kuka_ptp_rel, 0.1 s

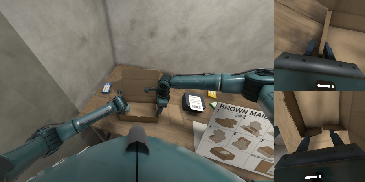R joints 78 30 -107 88 81 -66 -28, 463 -131 86, -1 2 -100, 100 -1 -2, 67. L joints 33 21 -63 89 12 -80 53, 492 110 28, 44 13 -89, -5 -98 -17, 33. Torso joints 504. Base. Head 0 48. Camera 106 1 630, 67 0 -74, 0 -100 0

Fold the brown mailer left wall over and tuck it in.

R: GRIP(67.0)
L: GRIP(32.7)
